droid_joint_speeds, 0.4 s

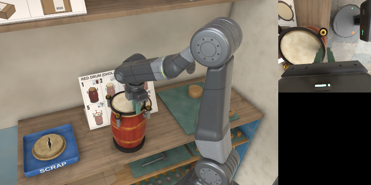R joints -12 19 98 0 64 -67, 455 18 286, -2 -1 -100, -98 18 2, 16. Torso joints 474. Base. Camera -112 510 967, 59 -52 -62, -66 -75 0

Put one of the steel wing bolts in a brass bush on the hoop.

[0.00, -0.03, -0.03, 0.00, 0.06, 0.00, 0.80, 0.000, 0.000, 0.000, 0.000]
